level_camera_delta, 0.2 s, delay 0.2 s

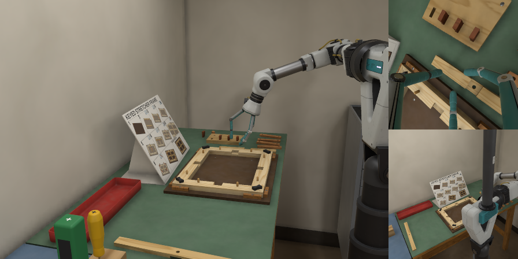R 195 502 1583, -36 93 9, 90 37 -24, 51, tips 0 -32 199, 28 16 200, -28 16 199. Base. Camera 556, -1 27 96, 100 2 0

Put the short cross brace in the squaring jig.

R500505499500500500499t500500500i500500500m500500500 B500500500
